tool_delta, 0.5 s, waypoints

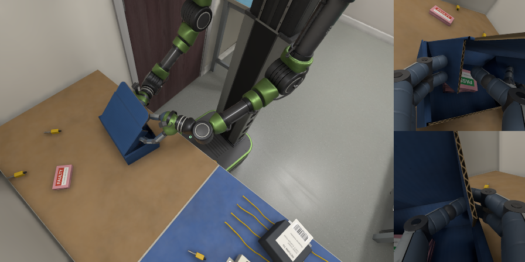R -277 724 520, -82 -1 -58, -58 9 81, 0, tips 0 3 140, 12 15 145, -12 18 145. L -139 690 397, -90 42 -15, -33 -40 85, 30, tips 0 24 146, 12 -23 147, -12 -23 146. Base. Camera 1620, 8 85 51, 100 -10 0

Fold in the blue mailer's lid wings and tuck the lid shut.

R499499499501500500500t500516489i500479491m500481492 L535519412499489518544t500525500i500476500m500472500 B500500500
